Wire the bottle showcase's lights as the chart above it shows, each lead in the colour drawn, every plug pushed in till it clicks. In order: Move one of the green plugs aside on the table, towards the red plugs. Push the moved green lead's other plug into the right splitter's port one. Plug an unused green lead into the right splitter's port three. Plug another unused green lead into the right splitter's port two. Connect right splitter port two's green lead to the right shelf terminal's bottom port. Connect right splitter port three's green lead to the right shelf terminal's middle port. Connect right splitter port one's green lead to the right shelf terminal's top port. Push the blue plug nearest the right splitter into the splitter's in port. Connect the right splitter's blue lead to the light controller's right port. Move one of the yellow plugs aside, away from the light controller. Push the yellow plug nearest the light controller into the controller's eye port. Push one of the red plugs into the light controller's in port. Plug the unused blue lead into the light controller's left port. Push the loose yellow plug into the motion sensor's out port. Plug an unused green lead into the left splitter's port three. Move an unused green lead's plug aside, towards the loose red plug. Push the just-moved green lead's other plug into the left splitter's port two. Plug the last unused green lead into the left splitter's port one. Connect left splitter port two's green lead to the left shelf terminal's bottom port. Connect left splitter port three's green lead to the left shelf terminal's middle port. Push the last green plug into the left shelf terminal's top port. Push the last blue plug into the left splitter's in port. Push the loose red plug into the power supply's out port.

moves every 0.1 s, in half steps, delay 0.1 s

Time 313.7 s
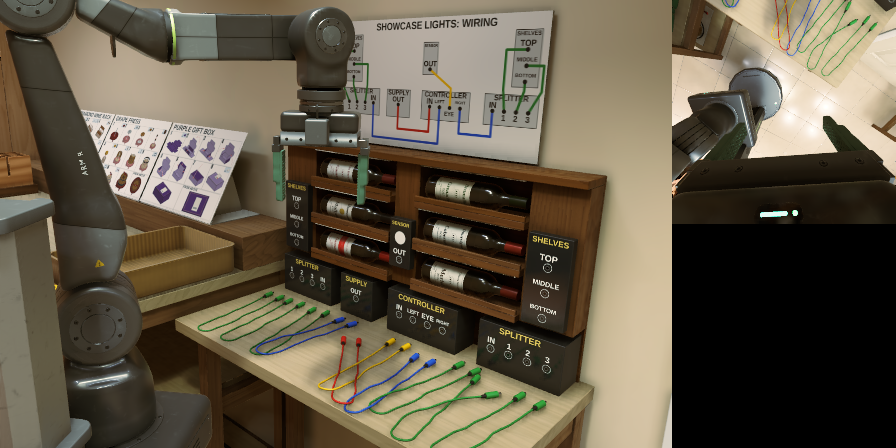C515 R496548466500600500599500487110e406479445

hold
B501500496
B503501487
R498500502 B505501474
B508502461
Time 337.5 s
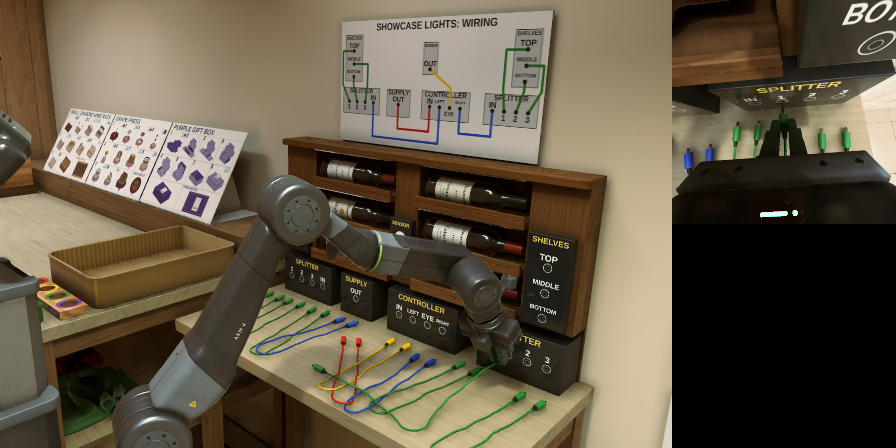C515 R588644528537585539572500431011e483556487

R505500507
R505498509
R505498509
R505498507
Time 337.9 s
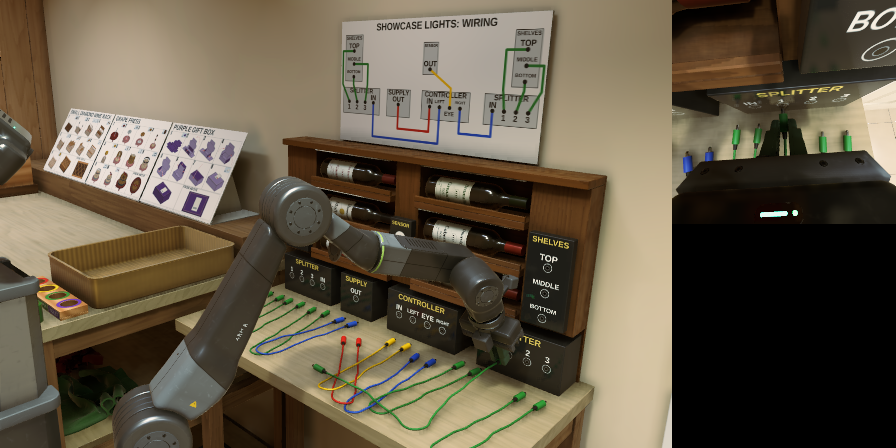C515 R589645529537585539572500431011e484557487

R505498507
R505498509
R505498509
R507498509
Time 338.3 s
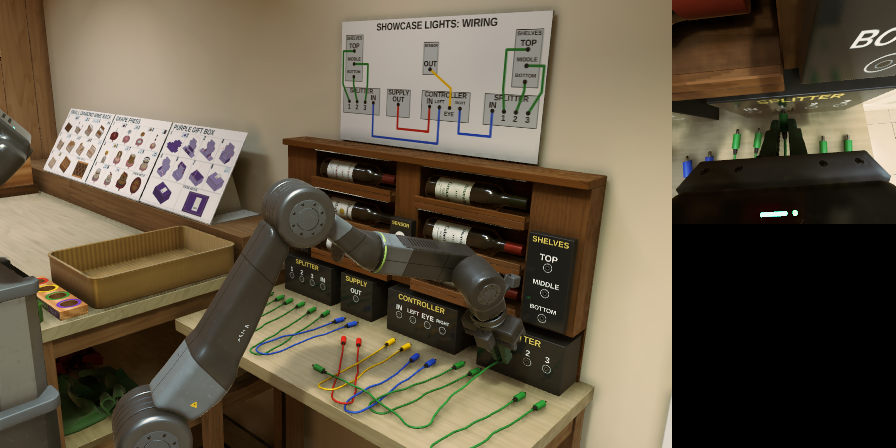C515 R590645530536585538572500431011e485558488

R509498511
R510498514
R509498511
hold
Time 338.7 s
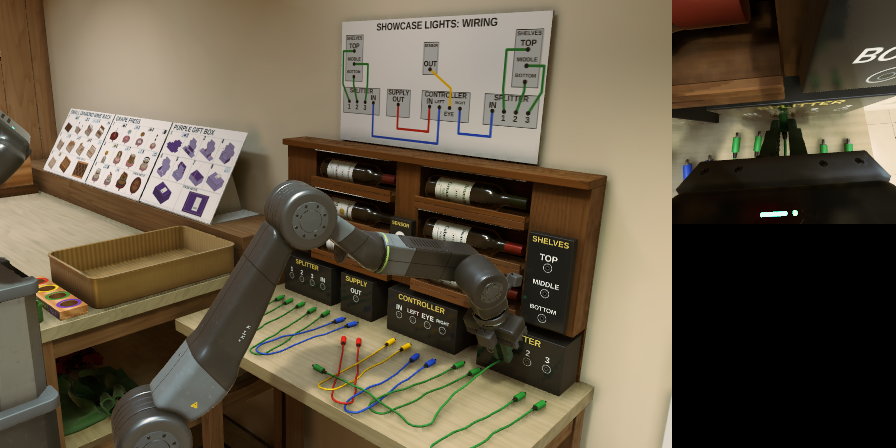C515 R591645531536585538572500431011e487559489

hold
R503498507503500496519
R501498504
hold
R499498504
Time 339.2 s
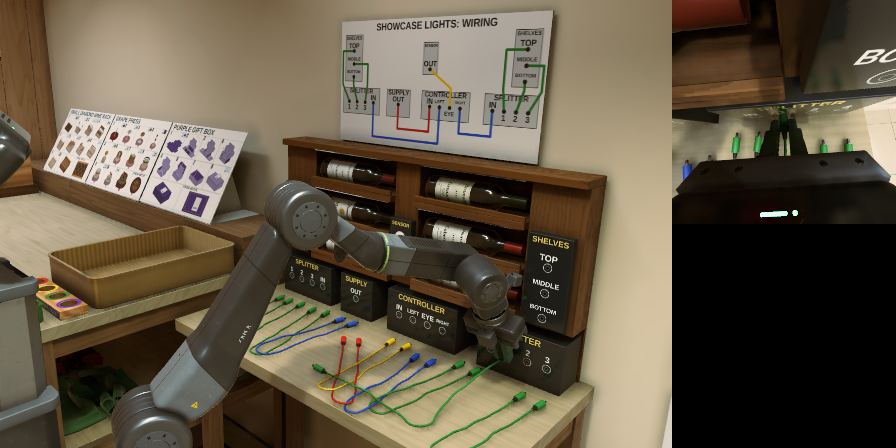C515 R591645531536585538572500431012e487559489

hold
hold
hold
hold
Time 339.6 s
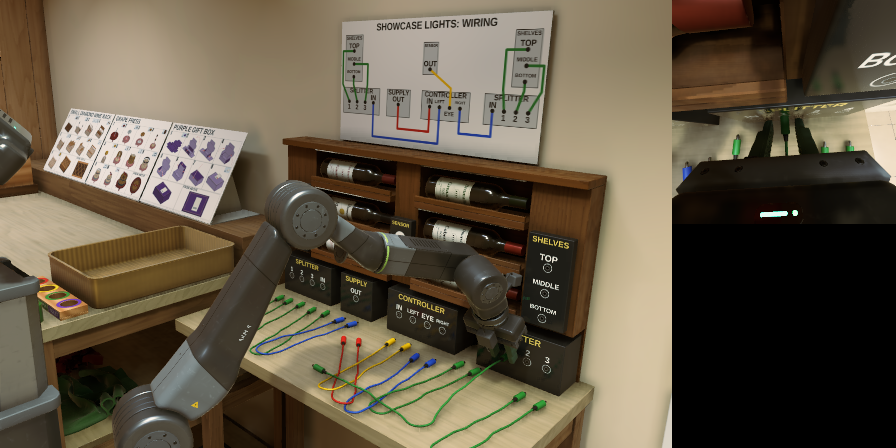C515 R592645532537585539572500431030e486559489

R493478493
R490460482500502500500
R494454455500508500500
R502468432498512500500
R509488424498512500500
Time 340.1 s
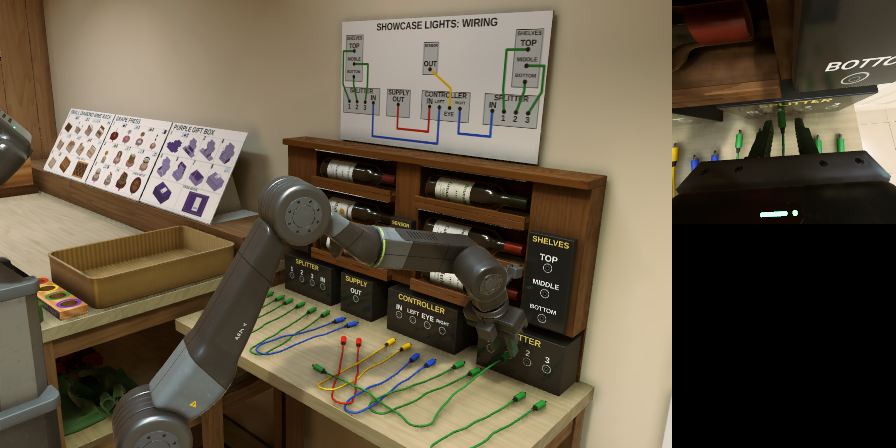C515 R591639527538585538571500429030e483556486

R514510431500512500500
R511518449
R505514466500504500500
R501508482
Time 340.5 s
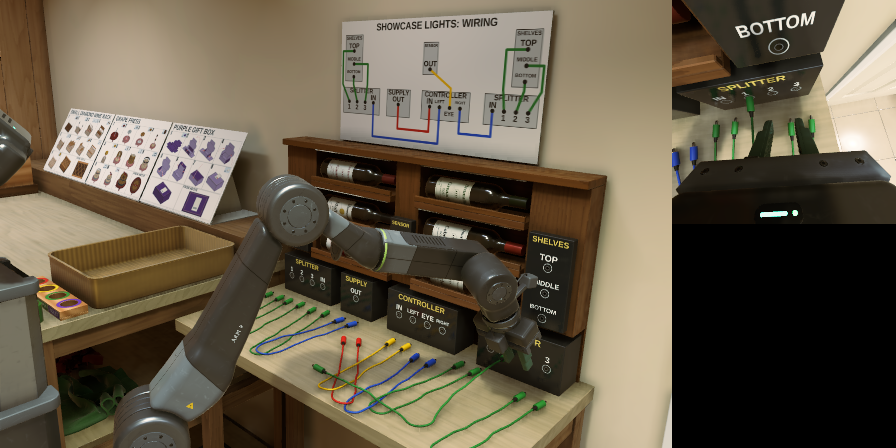C515 R593639513540585535565500424030e484555481

R499504492
hold
hold
hold
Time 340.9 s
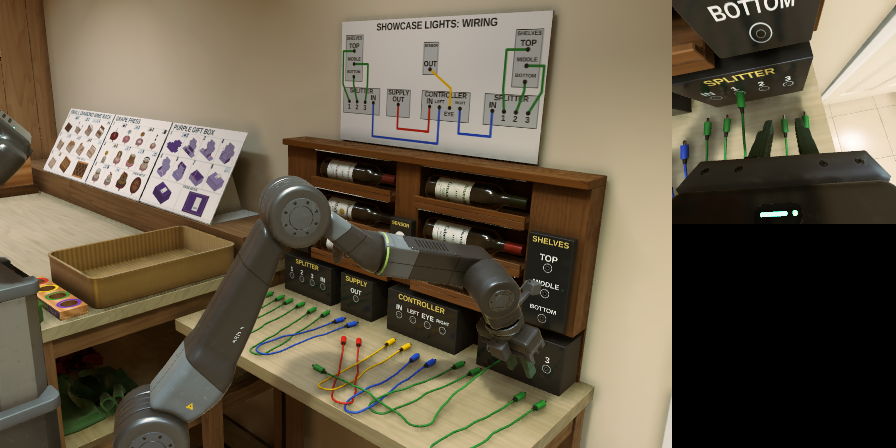C515 R594641510541585534564500423030e484555481

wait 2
R498512502
R498528502500498500500
R498544502
R498550500
R496546499
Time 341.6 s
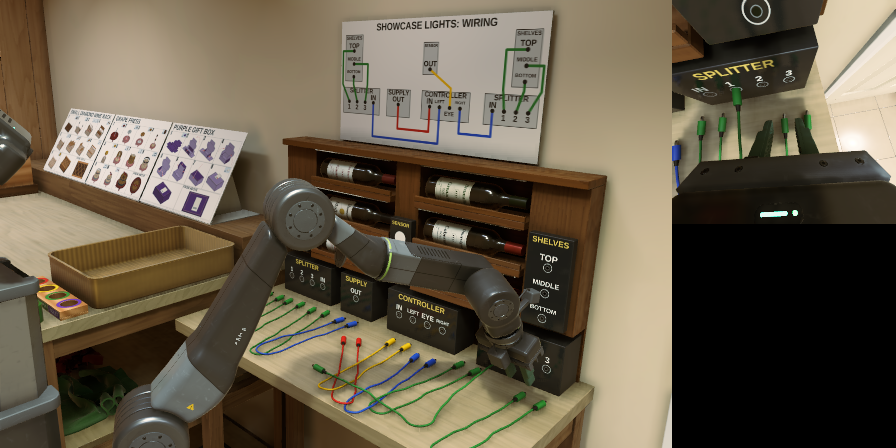C515 R594646511540585534565500424030e487557481

R496534499
R498520500
R498512500
R498506500
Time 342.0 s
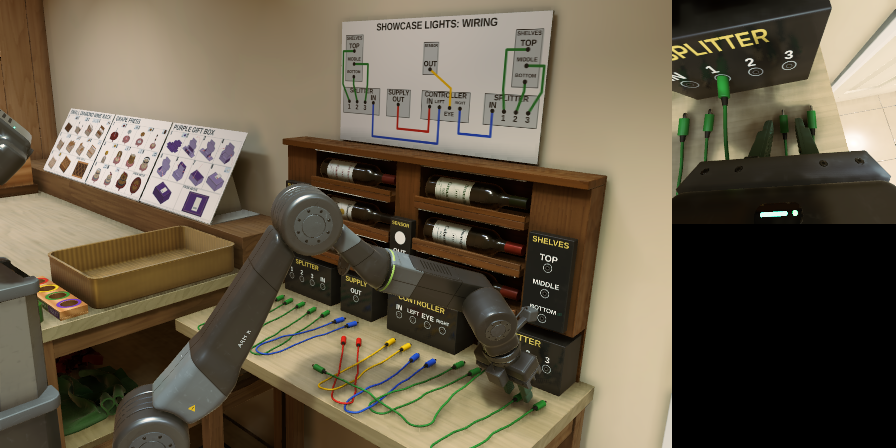C515 R594655511540585534565500424030e489559482

hold
hold
hold
R498498500500500500470
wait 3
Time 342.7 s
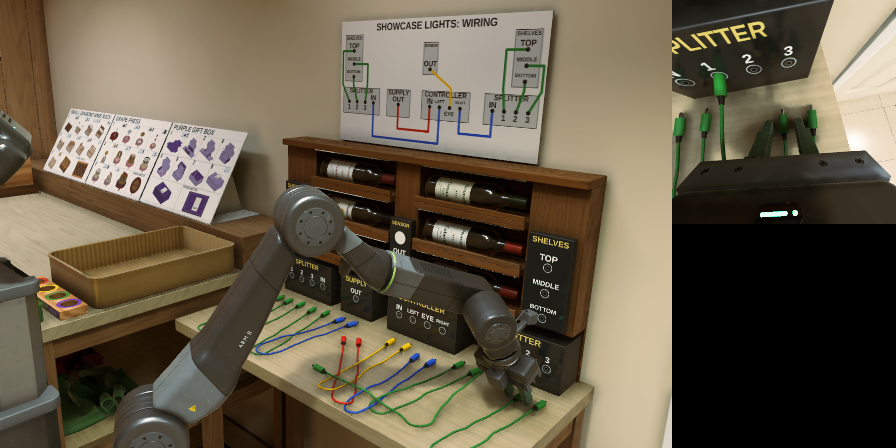C515 R594656511540585534565500424030e490559482

hold
hold
hold
hold
R498488500
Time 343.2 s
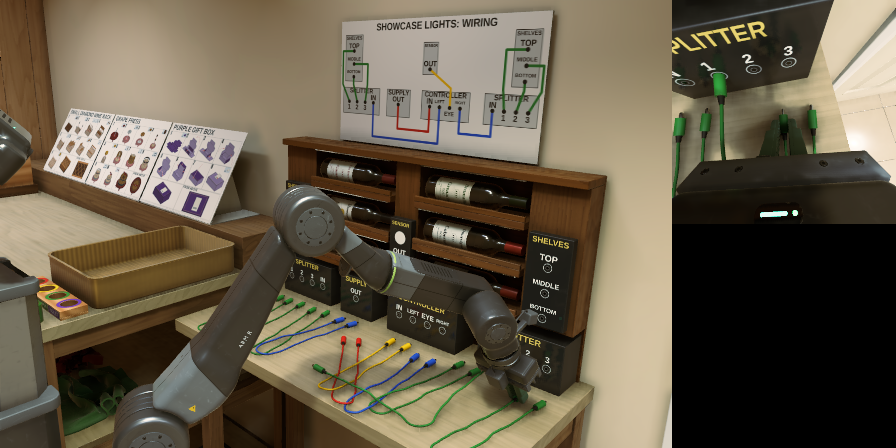C515 R594656511540585534565500424011e490559482

R498474500
R500456500
R502438500
R512428502500496498500
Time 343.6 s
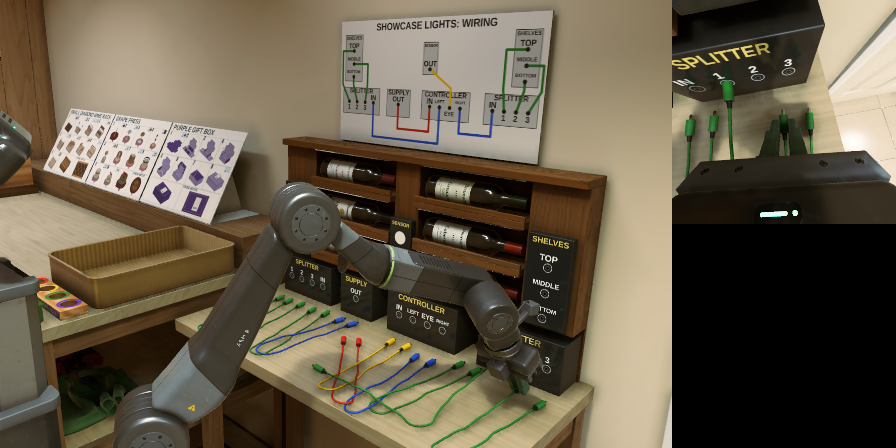C515 R594649511540585534565500424011e488558482

R526430502500488500500
R534460505500486500500
R533504507500488500500
R523528509500492498500
